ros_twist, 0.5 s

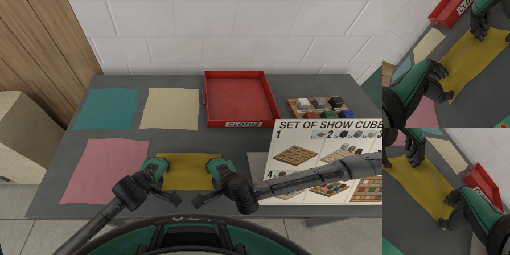R 289 -76 16, 3 0 -100, 96 26 3, 45, tips 15 17 124, 21 77 125, 4 76 125, -12 78 122, -27 80 109. L 292 98 16, 3 0 -100, -97 25 -3, 45, tips 14 -17 124, 21 -77 125, 4 -77 126, -12 -77 122, -28 -79 109. Base. Head 0 54. Camera 79 0 621, 58 0 -82, 0 -100 0

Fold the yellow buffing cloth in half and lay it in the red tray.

right_twist: {linear: {x: 0.001, y: 0.000, z: -0.001}, angular: {x: 0.00, y: 0.00, z: 0.00}}
right_gripper: {position: 0.036}
right_thumb: {thumb_x: -0.001, thumb_y: 0.009, thumb_z: 0.000}
right_index: {index_x: 0.000, index_y: -0.005, index_z: 0.000}
right_middle: {middle_x: 0.000, middle_y: -0.003, middle_z: -0.001}
right_ring: {ring_x: 0.000, ring_y: -0.013, ring_z: 0.000}
right_little: {little_x: 0.000, little_y: -0.013, little_z: 0.000}
left_twist: {linear: {x: 0.000, y: 0.000, z: 0.000}, angular: {x: 0.00, y: 0.00, z: 0.00}}
left_gripper: {position: 0.035}
left_thumb: {thumb_x: 0.002, thumb_y: -0.009, thumb_z: 0.000}
left_index: {index_x: 0.000, index_y: 0.005, index_z: 0.000}
left_middle: {middle_x: 0.000, middle_y: 0.002, middle_z: 0.000}
left_ring: {ring_x: 0.000, ring_y: 0.010, ring_z: 0.000}
left_little: {little_x: 0.000, little_y: 0.010, little_z: 0.000}
cmd_vel: {linear: {x: 0.000, y: 0.000}, angular: {z: 0.000}}
head: {pan: 0.00, tilt: 0.00}
